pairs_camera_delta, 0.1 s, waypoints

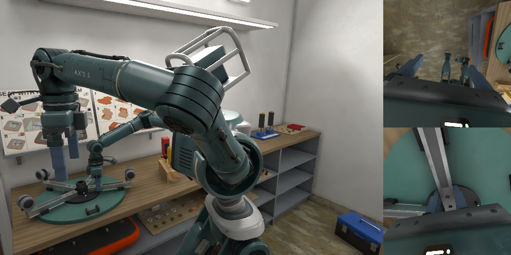R -463 295 1165, -1 97 25, 33 24 -91, 30. L -270 78 513, -1 97 25, -26 -24 93, 110. Base. Camera 1408, 1 -97 -25

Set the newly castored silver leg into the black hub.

R: position x=+2 y=+4 z=+1 rotation rx=-0.3 ry=+0.6 rz=-0.3 grip=-30 | L: position x=+0 y=+0 z=+0 | base forward=+0 left=+0 turn_left=+0.0
